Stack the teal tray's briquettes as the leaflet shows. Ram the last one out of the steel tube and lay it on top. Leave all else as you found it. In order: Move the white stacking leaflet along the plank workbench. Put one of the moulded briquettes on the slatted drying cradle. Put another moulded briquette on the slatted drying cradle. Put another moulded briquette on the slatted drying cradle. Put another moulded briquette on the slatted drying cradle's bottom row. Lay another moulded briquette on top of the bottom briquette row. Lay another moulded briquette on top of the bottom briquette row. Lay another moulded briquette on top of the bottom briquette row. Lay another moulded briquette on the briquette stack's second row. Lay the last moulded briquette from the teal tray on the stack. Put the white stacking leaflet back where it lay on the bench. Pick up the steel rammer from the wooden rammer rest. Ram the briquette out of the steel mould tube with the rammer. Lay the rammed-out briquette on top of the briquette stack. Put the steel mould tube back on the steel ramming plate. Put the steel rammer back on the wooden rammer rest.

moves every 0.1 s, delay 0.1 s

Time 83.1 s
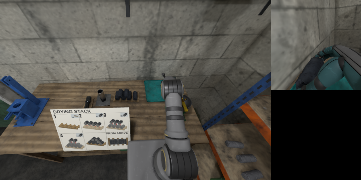C550 R576663421485563576597496523079t515491602i518582604m502582606e543582323 E497550

R448495478497474497500
R447495479497473498500
R446495479497473498500
R447496479497474498500
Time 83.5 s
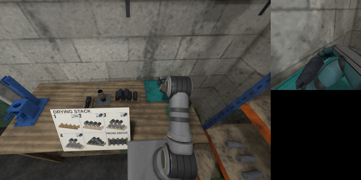C550 R559662413466567567587494550079t515491602i518582604m502582606e546574319 E497550

R447496479497474498500
R447496479497474498500
R447495480497474498500
R447495480497474498500
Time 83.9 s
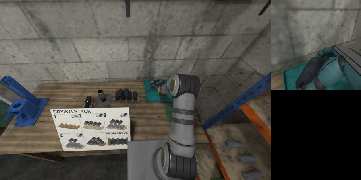C550 R541661406451570552569495572079t515491602i518582604m502582606e548569315 E497550

R447495480498474498500
R446496480498473497500
R446496480498473497500
R445496480497474498500
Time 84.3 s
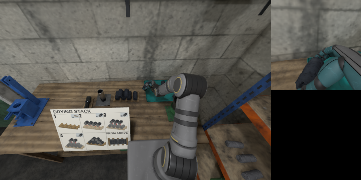C550 R523660399441573534545495589079t515491602i518582604m502582606e550567313 E497550

R444498479497474498500
R445501480497474498500
R452506483497475498500
R462511487497477498500
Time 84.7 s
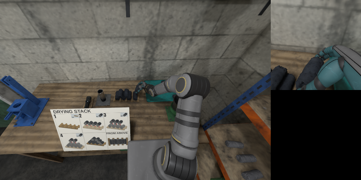C550 R505661392436576513518498598079t515491602i518582604m502582606e553568313 E497550

R475515493498482499500
R485516496499487499500
R493512499500492500500
hold
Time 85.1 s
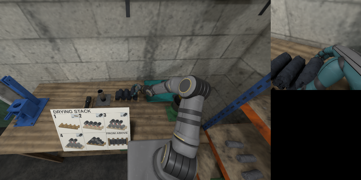C550 R499666389436577501501500600079t515491602i518582604m502582606e558575316 E497550

hold
hold
hold
R500505501
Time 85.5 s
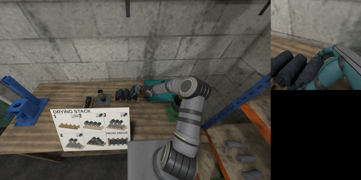C550 R498666389436577500499500600079t515491602i518582604m502582606e560576317 E497550

R499509501
R499512502
R499510502500501500500
R500507501
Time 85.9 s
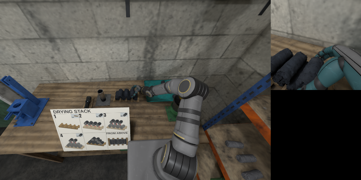C550 R498670390436577500500500600079t515491602i518582604m502582606e559578318 E497550

hold
hold
hold
hold
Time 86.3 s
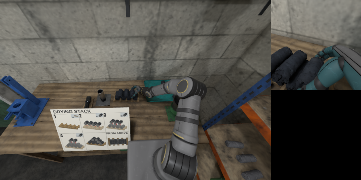C550 R498671390436577500500500600080t515490602i518583604m502583606e558578319 E497550

R500500500t499505501i500491501m500496500
Rt500501500i500499500m500499500
R500501500t500499499i500501500m500501500
R501498500t500498499i500501500m500502500
R501488500t500498499i500502500m500502500
R500476499502499501500t499497499i500502500m500503500
R496471495507498505500t501492496i500508498m500512496e500482489
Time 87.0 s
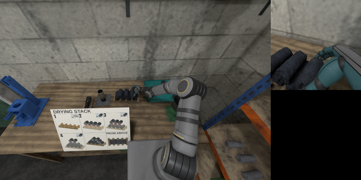C550 R498668390436577501500499600081t515487601i518585604m502585606e558577318 E497550

R493472490513497509500t499491496i500513496m501512496
R493476489517497513500t498493497i500510496m501509496
R496478490519497513500t497498499m501504498
R501479495518495508500t498502501
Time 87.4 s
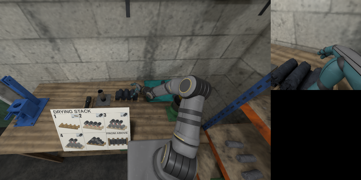C550 R496659387428568510498483599081t514479597i518596600m503596602e558573315 E497550

R506478500516493501500t502503502
R514478507513491492500t502502501
R521478514510489486500t500501501
R528478519509489481500t498501500
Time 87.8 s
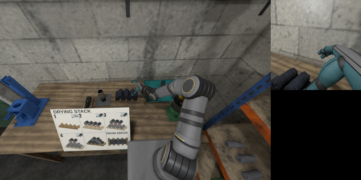C550 R499652388429569515488468594081t515482599i518597600m503597601e560570313 E497550

R532479523508489479500
R534479524508489478500
R535479524508489478500
R534479524508489478500
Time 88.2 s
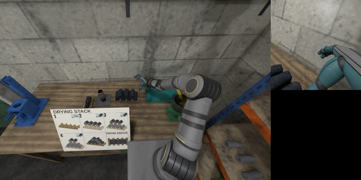C550 R510646395446583514468465588081t513482599i518597600m503597601e559567310 E497550

R534480524508489478500
R533481523508489478500
R533481522508489478500
R534483520508489478500
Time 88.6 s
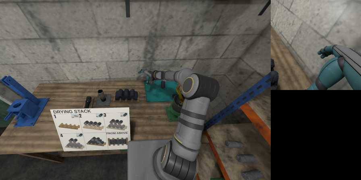C550 R521640403465592516450467580081t513482599i518597600m503597601e556565310 E497550

R534484518508489478500
R535487516508488478500
R535489514508489478500
R536491512508489478500
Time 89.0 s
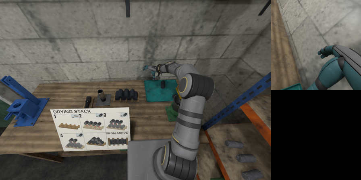C550 R533636408486597521433475570081t513482599i518597600m503597601e553566311 E497550

R538493510508489479500
R549495507509486482500
R560498505509484487500
R570503500509482491500e534521505
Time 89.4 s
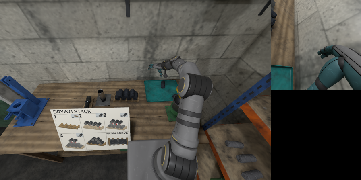C550 R548634411503596529419485557081t513482599i518597600m503597601e555568312 E497550

R573508496509481493500
R574513490509482494500
R573516486509482494500
R571519483509482494500
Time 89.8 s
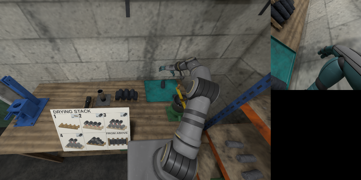C550 R571637409503592539408487538081t513482599i518597600m503597601e567576313 E497550

R569521481509482494500
R564528477509482494500
R555535471509481494500
R538545465509480493500
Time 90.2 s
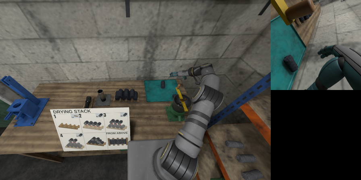C550 R592645402500587549402491517081t513482599i518597600m503597601e577588313 E497550

R521552461509480493500e523512486
R505556460509481494500e518503485
R497555463508483495500e515502487
R494549472506488496500
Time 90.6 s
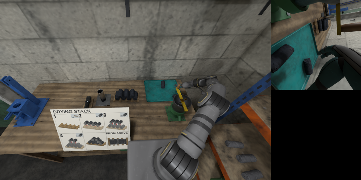C550 R597662390495582557400497495081t513482599i518597600m503597601e584591309 E497550

R495541483
R497527492
hold
hold
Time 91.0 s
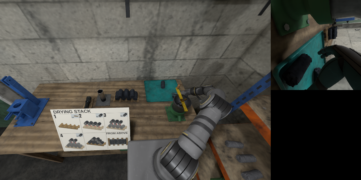C550 R595673386493580559401500489081t513482599i518597600m503597601e586594309 E497550

hold
hold
R499509500499501500500
R499517500499503500500
R498522499499504500500
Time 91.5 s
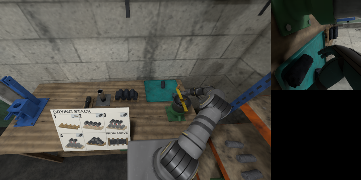C550 R595675386494581559401500490081t513482599i518597600m503597601e586596309 E497550

R498520499500504500500
R498514499
hold
hold
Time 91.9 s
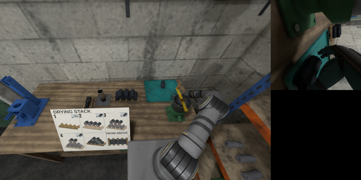C550 R595681385496581559400499493081t513482599i518597600m503597601e586598309 E497550

hold
R500500500
hold
Rt497500500i500490504m500487503
Rt498508504i500485505m500485503
Rt499510504i500485504m500485502
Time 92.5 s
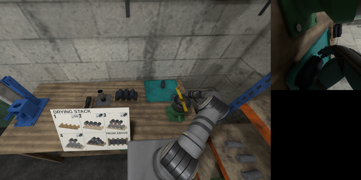C550 R595681385496581559400500494081t511482599i518593602m503591603e586598309 E497550

Rt500510504i500485503m500487502
Rt500508502i500487501m501488501
Rt499506501i500485501m501487500
Rt499510502i500485501m501486499
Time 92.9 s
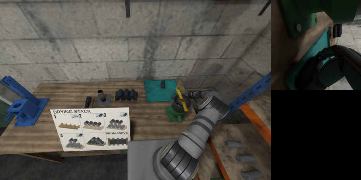C550 R595681385496581559400499493081t511486602i518580605m503580605e586598309 E497550

Rt499512503i500485501m501485499
Rt499512502
hold
Ri499485500
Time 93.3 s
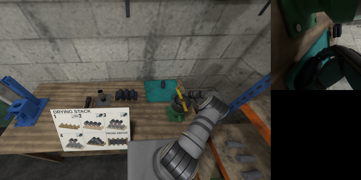C550 R595681385496581559400499494080t512488602i518580605m504580605e586598309 E497550

hold
hold
hold
R500487501
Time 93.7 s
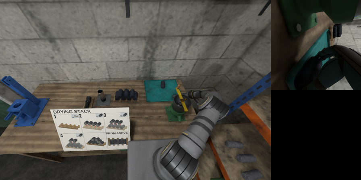C550 R595681385496581559400499494079t512489602i518581605m504580605e586598309 E497550

R500472504499501500500
R501454511496505503500
R501444519492510507500
R500440525488514510500e491491505
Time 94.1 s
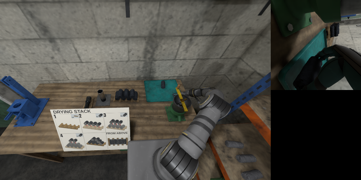C550 R595672387496582557400498496080t512489602i518581604m504581605e584592309 E497550

R497440528487517512500
R488443527486517513500
R478447524486518513500
R465452521486517513500
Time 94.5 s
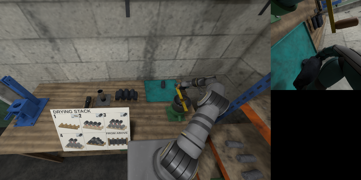C550 R594653395494589545402486516080t512489602i518581604m504580605e580589312 E497550

R454456518487517513500
R447463514487517513500
R445469511486518513500
R443476507486518513500
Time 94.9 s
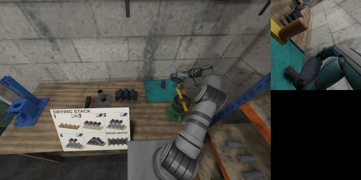C550 R579640401489594533410476537080t512489602i518581604m504580605e573579312 E497550

R442482504486518513500e477470493
R438488501486517513500e478472491
R436492498486517513500
R432497496486517513500
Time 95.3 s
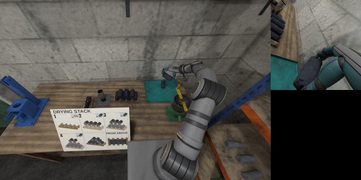C550 R560634402480596521424471558080t512489602i518581604m504580605e565570310 E497550

R430502493487517512500
R429507491487516512500
R429510489487516512500
R431512488486516512500
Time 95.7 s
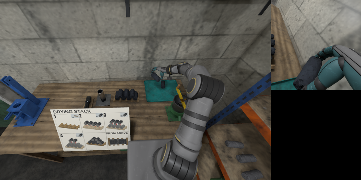C550 R537635400470595512440472575080t512489602i518581604m504580605e557563308 E497550

R432513487486517512500e482492497
R432513487486517513500
R432514487486518513500
R432514487486517513500
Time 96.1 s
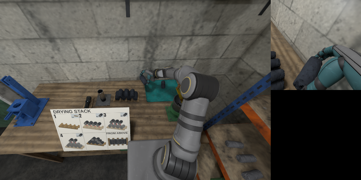C550 R514639396458591504460477589080t512489602i518581604m504580605e551561307 E497550

R433515488486517512500
R436518488487517513500
R442522489487517513500
R454530490486517512500
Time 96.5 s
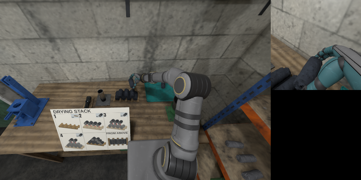C550 R492644393446584501480487597080t512489602i518581604m504581605e547563310 E497550

R466536492487516511500
R479537495490512508500
R489533498494508505500
R497522500
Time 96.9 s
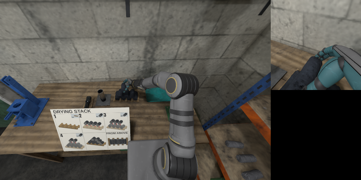C550 R481655390436577499497499600080t512489602i518581604m504581605e540568315 E497550

R500512500499502501500
R501503501
hold
hold
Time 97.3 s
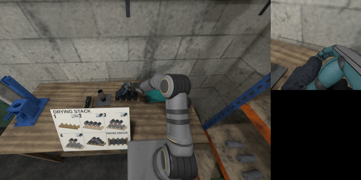C550 R480660390435576500500500600080t512489602i518581604m504581605e539570316 E497550

hold
R501504501
R501508501
R500511501500501501500
R500510501
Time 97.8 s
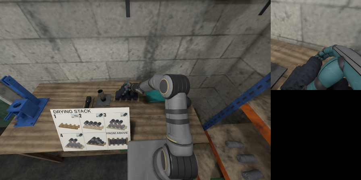C550 R480662390435576500500500600080t512489602i518581604m504581605e538571317 E497550

R500506501
hold
hold
R502501500500500500500
